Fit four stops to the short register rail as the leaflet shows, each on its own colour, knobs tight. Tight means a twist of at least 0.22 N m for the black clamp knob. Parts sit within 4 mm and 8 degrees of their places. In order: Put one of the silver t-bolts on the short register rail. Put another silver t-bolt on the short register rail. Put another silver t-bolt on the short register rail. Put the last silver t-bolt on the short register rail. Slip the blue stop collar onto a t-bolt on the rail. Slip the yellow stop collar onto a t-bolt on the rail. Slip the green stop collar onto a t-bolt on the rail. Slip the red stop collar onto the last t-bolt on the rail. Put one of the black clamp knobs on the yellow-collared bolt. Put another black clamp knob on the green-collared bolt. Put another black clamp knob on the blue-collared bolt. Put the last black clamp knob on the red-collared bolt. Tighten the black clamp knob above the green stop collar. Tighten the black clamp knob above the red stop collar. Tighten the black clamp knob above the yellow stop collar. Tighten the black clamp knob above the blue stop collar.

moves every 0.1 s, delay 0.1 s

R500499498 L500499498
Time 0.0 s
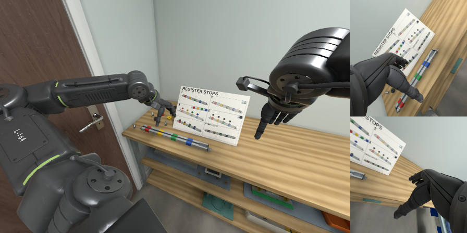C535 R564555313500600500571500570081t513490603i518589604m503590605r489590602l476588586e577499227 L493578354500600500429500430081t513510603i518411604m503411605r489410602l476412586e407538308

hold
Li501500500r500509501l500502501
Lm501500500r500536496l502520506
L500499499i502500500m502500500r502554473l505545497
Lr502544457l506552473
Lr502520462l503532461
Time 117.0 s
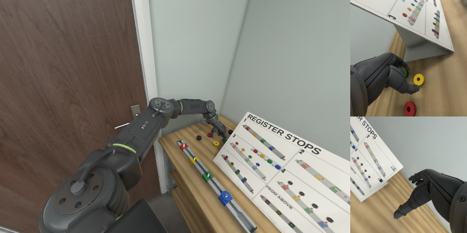C535 R622561242500600500571500570081t513490603i518589604m503590605r489590602l476588586e604538152 L564626372499600499410500543031t513491605i513431605m505463562r491466555l482467550e487563343

hold
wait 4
L499509499
L499518498
L499524498
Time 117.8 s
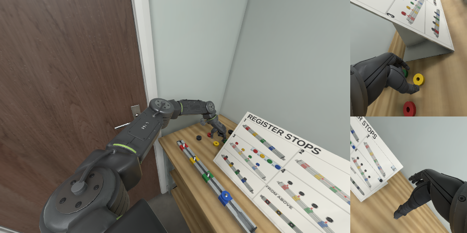C535 R622561242500600500571500570081t513490603i518589604m503590605r489590602l476588586e604538153 L564629372500600500410500543031t513491605i513431605m505463562r491466555l482467550e487564343

L500523499t500497500i500503500
L499518499t500495500i500505500
L499511499
Lt500496500i500505500
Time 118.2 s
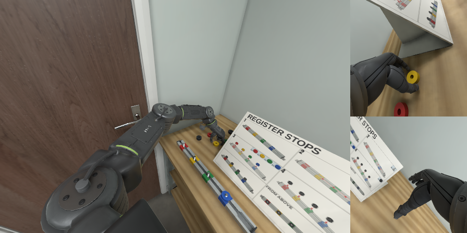C535 R622561242500600500571500570081t513490603i518589604m503590605r489590602l476588586e604538152 L564635372499600499410500543025t513487605i513435606m505463562r491466555l482467550e489569342

Lt500496500i500506500
Lt500496500i500506500
Lt500496500i500506500
Lt499499500i500502500
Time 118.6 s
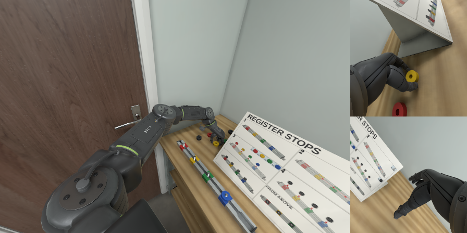C535 R622561242500600500571500570081t513490603i518589604m503590605r489590602l476588586e604538153 L564636372500600500410500543020t513484605i513440606m505463562r491466555l482467550e489569342

Lt500494499i501506499m500500499l500500499
Lt500489498i501510498m500500497r500500497l500500498
Lt501487497i502512497l501500498
L499495499500502500500m500500497l501500498
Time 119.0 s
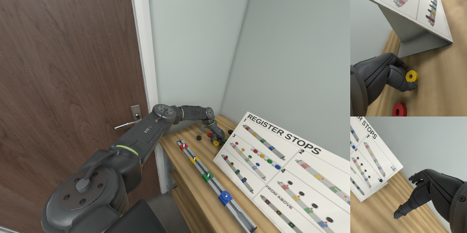C535 R622561242500600500571500570081t513490603i518589604m503590605r489590602l476588586e604538153 L564636372500600500410500543017t513482605i513441606m505463560r491466553l482467548e489569342

L499486499500506500500t501486497i502514496m500500497r500500498l501499498
L499472499500512500500t501487497r500500498
L499456499500518500500m500500497r500500498l500500498
L496450497500520499500
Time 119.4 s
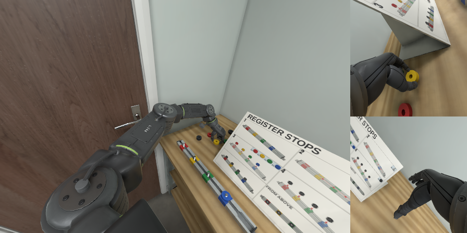C535 R622561242500600500571500570081t513490603i518589604m503590605r489590602l476588586e604538152 L564628372500600500415500553017t513482604i513442605m505463557r492466551l482466546e491566342

L491454493500519500500i501513497m500500497r500500498l500500498e503478500
L480467487500514500500e482479507
L467481479e459480511
L454491470499504500500m500499499r500499498l500499498e437484511
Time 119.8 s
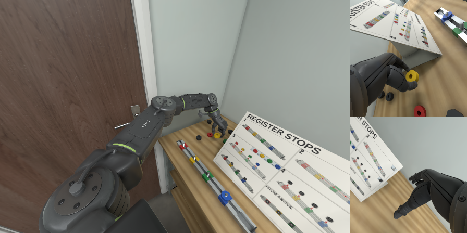C535 R622561242500600500571500570081t513490603i518589604m503590605r489590602l476588586e603538153 L559616369500600501426500568017t513482604i513442606m505463554r492466549l482466544e485559344

L443496460499503500500e425486507
L439499453499504500500
L440501450
L450503454499503500500
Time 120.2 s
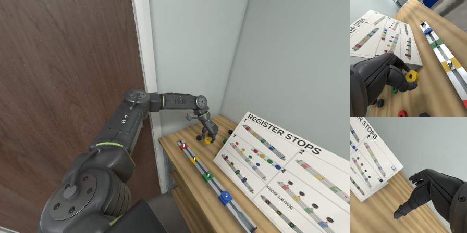C535 R622561242500600500571500570081t513490603i518589604m503590605r489590602l476588586e604538152 L543615357500600501429499570017t513482604i513442606m505462553r492465548l482465543e466555345

L464504463m500500499r500499499l500499500
L477504475
L487503485
L493502492
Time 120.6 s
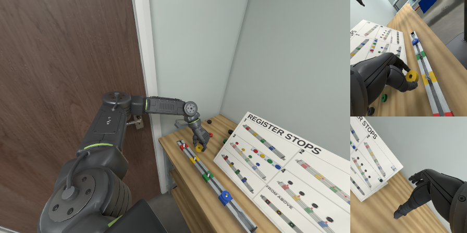C535 R622561243500600500571500570081t513490603i518589604m503590605r489590602l476588586e604537153 L531616345500600500430500572017t513482604i513442606m505462552r492464547l481465543e448556343

hold
hold
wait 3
L499499499
hold
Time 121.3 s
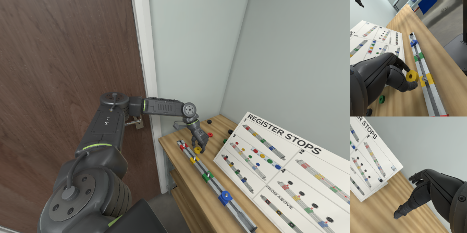C535 R622561242500600500571500570081t513490603i518589604m503590605r489590602l476588586e604537153 L530616344500600500430500572017t513482604i513442606m505462552r492464547l481465543e447556342

hold
L497505498
L495511496e500501500
L494514495
L495512496
L495511496
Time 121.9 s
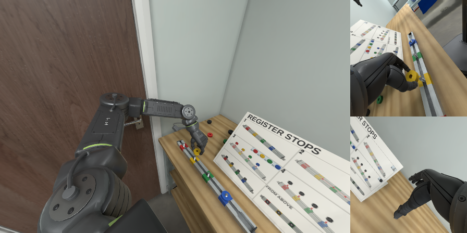C535 R622561242500600500571500570081t513490603i518589604m503590605r489590602l476588586e604538153 L529620343500600500430500571017t513482604i513442606m505462552r492464547l481465543e446557342

L496510497
L497509498
L498508499
L498507499
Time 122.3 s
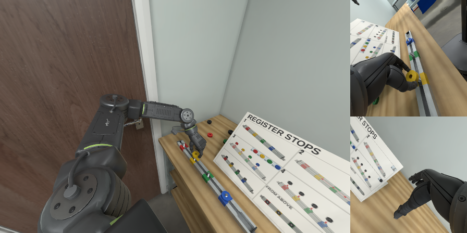C535 R622562242500600500571500570081t513490603i518589604m503590605r489590602l476588586e604538153 L528624343500600500430500572017t513482604i513442606m505462552r492464547l481465543e446558342

L499507499
hold
hold
L499500499
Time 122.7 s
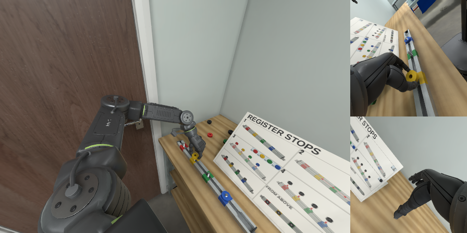C535 R622562242500600500571500570081t513490603i518589604m503590605r489590602l476588586e604538153 L528626343500600500430500571017t513482604i513442606m505462552r492464547l481465543e446559342

hold
hold
L499504499
L500509499
L500512499
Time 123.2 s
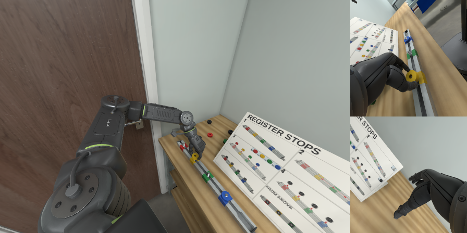C535 R622562242500600500571500570081t513490603i518589604m503590605r489590602l476588586e604538153 L528627343500600500430500571017t513482604i513442606m505462552r492464547l481465543e446559342

L499512499t500490498i502511497
Lt500497499i501504499
L499502500t500501500i500499500
Lt500501500
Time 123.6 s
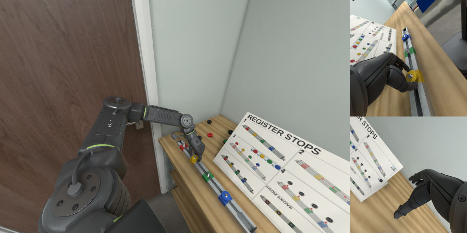C535 R622562242500600500571500570081t513490603i518589604m503590605r489590602l476588586e604538153 L528631343500600500430500571019t513483604i513441605m505462552r492464547l481465543e447561342

Lt500501500i499498500
L500499499t500502500i500498500
Lt500505500i500493500m500500502r500501501l500501501
Lt500507500i500492500m500501505r500502503l501502504
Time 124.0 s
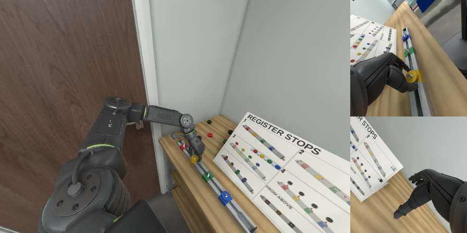C535 R622562242500600500571500570081t513490603i518589604m503590605r489590602l476588586e604538153 L528630343500600500430500572023t513486604i513437606m505462553r492465547l481465543e447561343

Lt500504500m500502506r500501505l500501503
Lm500501506l501501504
L499497500500498500500m500500505r500500502l500501503
L499491500500495500500r500500502l501501503
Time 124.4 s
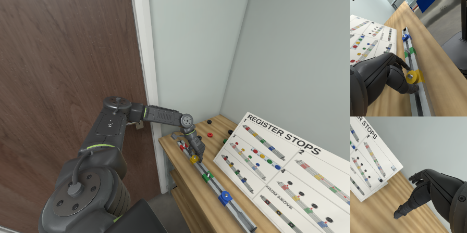C535 R622562242500600500571500570081t513490603i518589604m503590605r489590602l476588586e604538153 L528630343500600500430500571030t513490604i512431606m505464559r492466552l482466547e447560343

L500481500500489500500
L500468500500482500500m500500501r500500502
L503462503500477500500t499501500r500500502l500500501e483485493
L509465508500478500500
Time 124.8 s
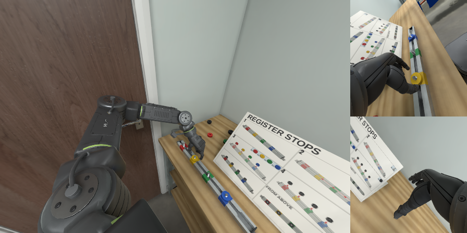C535 R622562242500600500571500570081t513490603i518589604m503590605r489590602l476588586e604538153 L528623343500600500421500561030t513490604i512431606m505464562r492466554l482467549e444559341

L518474516500482500500
L531483527500486500500r500500501
L542490535500488500500
L551495539500488500500
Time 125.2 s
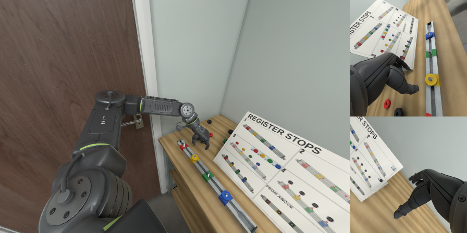C535 R622561243500600500571500570081t513490603i518589604m503590605r489590602l476588586e604537153 L535614350499600500410500543031t512491604i512431606m505464562r492466555l482467550e445554342

L556498539500487499500e558497510
L559500538501486499500e563499507
L561501536501485499500e567502503
L562502533501484499500e568505498
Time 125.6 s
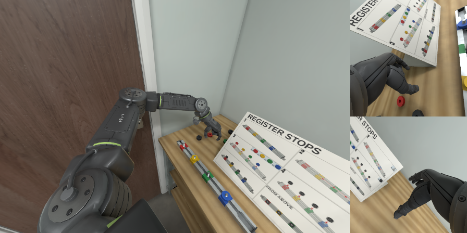C535 R622561242500600500571500570081t513490603i518589604m503590605r489590602l476588586e604538153 L554614363499600499404500528031t512491604i512431606m505464562r492466555l482467550e463553345

L560504529501485500500e567508492
L555504525502486500500e565511489
L546508520502488499500e557514487
L533517514501491499500
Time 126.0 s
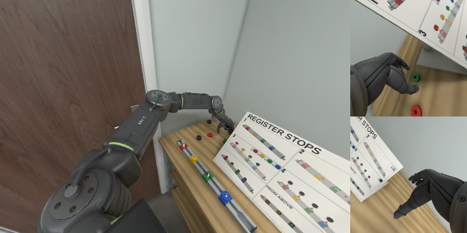C535 R622561242500600500571500570081t513490603i518589604m503590605r489590602l476588586e603538153 L573615373499600499401499512031t512491604i512431606m505464562r492466555l482467550e485555343

L521525509501494499500
L511527504
L504523502
L501515500
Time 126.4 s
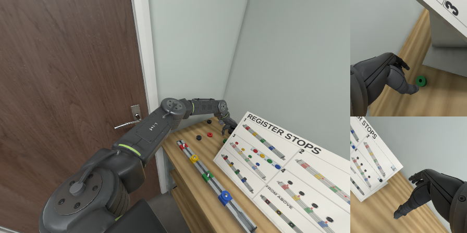C535 R622561242500600500571500570081t513490603i518589604m503590605r489590602l476588586e603538152 L581623376500600499400500505031t512491604i512431606m505464562r492466555l482467550e498563339

L499508500
hold
L499501499
hold
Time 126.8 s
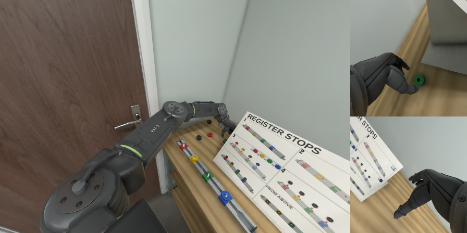C535 R622561242500600500571500570081t513490603i518589604m503590605r489590602l476588586e604538153 L581626376500600499400500505031t512491604i512431606m505464562r492466555l482467550e499564339

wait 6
L498499499
hold
hold
L498499499
hold
hold
L498508499
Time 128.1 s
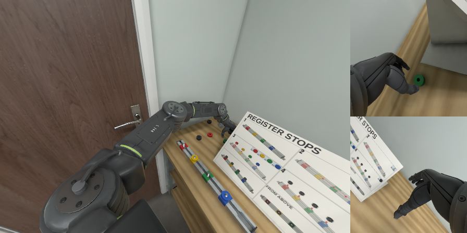C535 R622561242500600500571500570081t513490603i518589604m503590605r489590602l476588586e603538153 L581626376500600500400500505031t512491604i512431606m505464562r492466555l482467550e499564339

L498517499
L498524499
L499524499500499500500t500497500i500503500
L499518499t500495500i500505500
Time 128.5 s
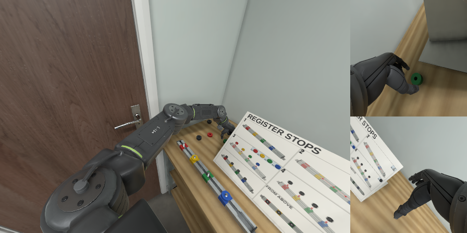C535 R622561242500600500571500570081t513490603i518589604m503590605r489590602l476588586e604537153 L581631376500600499400500505031t512491604i512431606m505464562r492466555l482467550e500569338

L499511499
L498505499t500495500i500505500
Lt500496500i500506500
Lt500496500i500506500
